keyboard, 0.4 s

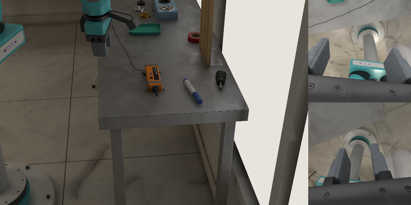R -146 597 1190, 4 99 15, -15 16 -98, 37. L -129 474 1638, 0 100 0, -28 0 -96, 94. Camera 801, 0 55 84, 100 0 0

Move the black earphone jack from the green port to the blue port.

R> d39 f58 w68 i7 q6 l3 x23
